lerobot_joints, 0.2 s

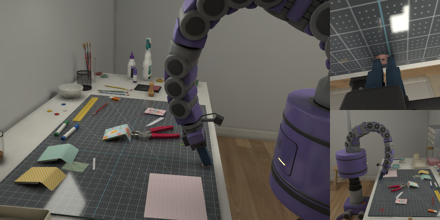R joints 36 22 -22 25 28 13 -25, 343 -145 23, -44 0 -90, 1 -100 -1, 9. Torso joints 147. Base. Camera 436 741 524, 6 -93 -35, -99 -9 7
{"j1.pos": 36.3, "j2.pos": 22.2, "j3.pos": -22.5, "j4.pos": 24.6, "j5.pos": 27.9, "j6.pos": 13.1, "j7.pos": -25.0, "grip.pos": 10, "t1.pos": 147.3, "forward.pos": 0.0, "left.pos": 0.0, "turn_left.pos": 0.0}

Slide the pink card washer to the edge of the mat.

{"j1.pos": 36.3, "j2.pos": 22.2, "j3.pos": -22.4, "j4.pos": 24.8, "j5.pos": 27.9, "j6.pos": 12.9, "j7.pos": -25.2, "grip.pos": 10, "t1.pos": 147.1, "forward.pos": 0.0, "left.pos": 0.0, "turn_left.pos": 0.0}
